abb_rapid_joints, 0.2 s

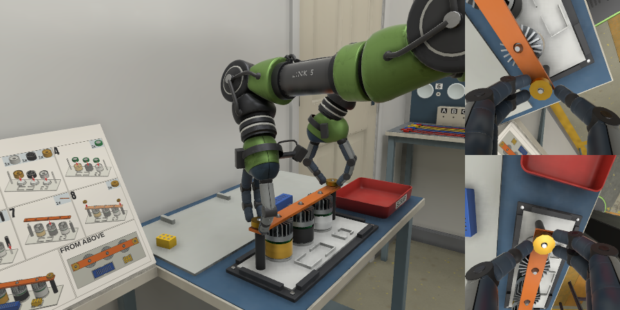R joints -29 -14 98 -8 -51 -166, 388 -71 105, -10 -3 -99, -94 -31 10, 24, tips 0 -21 143, 12 21 146, -12 20 146. L joints -7 -7 91 -17 -114 -31, 384 206 103, 8 -6 -100, -81 58 -10, 30, tips 0 24 145, 12 -23 146, -12 -23 146. Torso joints 844. Base. Camera 2 701 375, 64 -73 -24, -75 -66 -4
T_ROB_R: MoveAbsJ [-28.9,-13.6,98.3,-8.1,-50.9,-166.2], vmax, fine, tool0;
T_ROB_R: g_MoveTo 24.4;
T_ROB_R: Set_thumb [0.0,-20.7,143.5];
T_ROB_R: Set_index [11.5,21.4,146.1];
T_ROB_R: Set_middle [-11.5,20.2,145.7];
T_ROB_L: MoveAbsJ [-6.8,-6.5,91.4,-17.1,-114.1,-31.4], vmax, fine, tool0;
T_ROB_L: g_MoveTo 30.3;
T_ROB_L: Set_thumb [0.0,24.2,144.9];
T_ROB_L: Set_index [11.5,-23.3,146.3];
T_ROB_L: Set_middle [-11.5,-23.3,146.5];
Set_torso [843.9];
Set_base [0.0,0.0,0.0];

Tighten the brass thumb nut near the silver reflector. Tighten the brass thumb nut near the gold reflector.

T_ROB_R: MoveAbsJ [-28.8,-13.7,98.3,-8.0,-50.9,-166.2], vmax, fine, tool0;
T_ROB_R: g_MoveTo 24.5;
T_ROB_R: Set_thumb [0.0,-21.7,143.5];
T_ROB_R: Set_index [11.5,20.6,145.9];
T_ROB_R: Set_middle [-11.5,20.1,145.6];
T_ROB_L: MoveAbsJ [-6.8,-6.5,91.3,-17.1,-114.1,-31.6], vmax, fine, tool0;
T_ROB_L: Set_thumb [0.0,23.8,144.8];
T_ROB_L: Set_index [11.5,-22.9,146.2];
T_ROB_L: Set_middle [-11.5,-23.3,146.4];
Set_base [0.1,-0.1,0.0];
